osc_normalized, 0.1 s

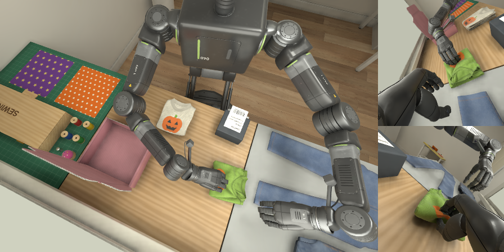R 533 92 20, 2 30 -95, 4 95 30, 4, tips 17 46 117, 20 62 122, 4 68 123, -13 71 122, -28 74 109. L 603 284 116, 1 -8 -100, -11 99 -8, 47, tips 15 -16 125, 21 -77 126, 4 -78 125, -13 -78 122, -27 -80 110. Base. Camera 613 -1 779, -36 -8 -93, -19 98 -1

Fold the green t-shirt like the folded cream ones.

[0.001, 0.003, 0.000, 0.014, -0.006, 0.000, 1.00, -0.003, -0.016, 0.014, 0.000, 0.000, 0.000, 0.000, -0.006, 0.000, 0.000, -0.014, 0.000, 0.000, -0.013, 0.000, 0.000, 0.000, 0.000, 0.000, 0.000, 0.000, 0.02, 0.000, 0.000, 0.000, 0.000, 0.000, 0.000, 0.000, 0.000, 0.000, 0.000, 0.000, 0.000, 0.000, 0.000, 0.000, 0.000, 0.000, 0.000]
